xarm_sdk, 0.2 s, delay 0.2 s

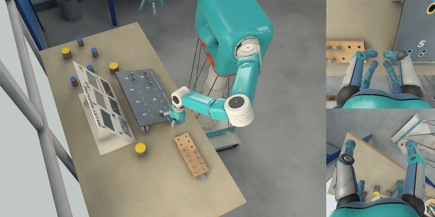R 322 -398 215, 0 0 -100, 0 100 0, 126, tips 0 -73 123, 72 0 123, 0 72 123, -72 0 123. L 388 337 91, 12 1 -99, 82 -57 9, 22, tips 0 18 123, 18 0 123, 0 -18 123, -17 0 123. Base. Camera 625 998 1303, -14 -52 -84, -97 26 0
right.set_servo_cartesian([322.0, -398.4, 215.2, 180.0, -0.1, -180.0])
right.set_gripper_position(850)
right.move_thumb(0.0, -72.6, 123.2)
right.move_index(72.4, 0.0, 123.3)
right.move_middle(0.0, 72.4, 123.3)
right.move_ring(-72.4, 0.0, 123.3)
left.set_servo_cartesian([387.8, 336.6, 90.6, 174.8, -4.2, 55.3])
left.set_gripper_position(147)
left.move_thumb(0.0, 17.5, 122.9)
left.move_index(17.7, 0.0, 122.9)
left.move_middle(0.0, -17.7, 123.1)
left.move_ring(-17.5, 0.0, 122.9)
base.move(0.0, 0.0, 0.0)

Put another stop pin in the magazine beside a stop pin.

right.set_servo_cartesian([322.1, -398.7, 215.3, 180.0, 0.0, -180.0])
left.set_servo_cartesian([376.3, 431.2, 81.4, 178.9, -0.5, 54.7])
left.set_gripper_position(151)
left.move_thumb(0.0, 17.6, 122.9)
left.move_index(17.8, 0.0, 122.9)
left.move_middle(0.0, -18.3, 123.2)
left.move_ring(-18.0, 0.0, 123.0)
